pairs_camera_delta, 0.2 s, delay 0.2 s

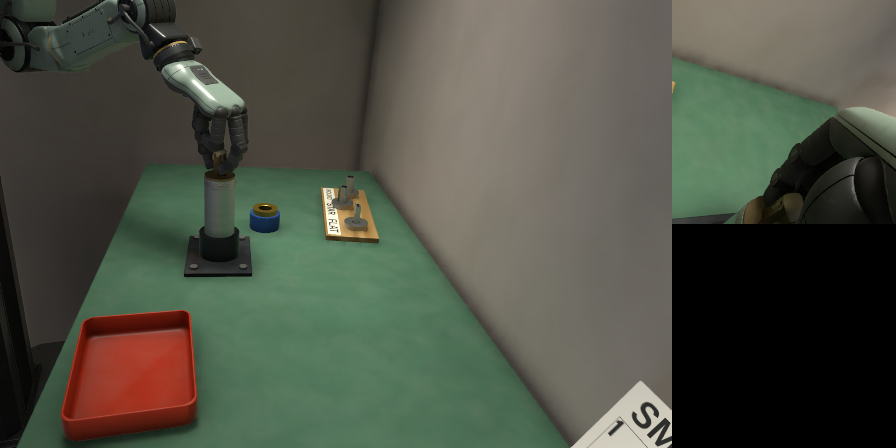R -199 -107 874, -8 92 40, 90 24 -38, 12, tips 19 40 148, 32 71 151, 8 72 150, -13 48 73. Camera 1245, 10 -91 -41

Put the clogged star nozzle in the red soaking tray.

position x=+0 y=-7 z=-3 rotation rx=+0.0 ry=+0.1 rz=+0.1 grip=-12 thumb thumb_x=+3 thumb_y=+19 thumb_z=-6 index index_x=-3 index_y=-13 index_z=-4 middle middle_x=+0 middle_y=-9 middle_z=-4 ring ring_x=+0 ring_y=+2 ring_z=-4
